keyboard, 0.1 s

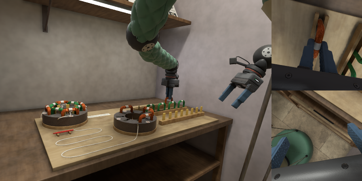R 368 121 637, -54 84 5, 10 1 99, 110. L 226 199 1065, 0 100 0, 59 0 -81, 12. Base. Camera 1115, 1 15 99, 100 -6 0

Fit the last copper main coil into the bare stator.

L> r5 x12
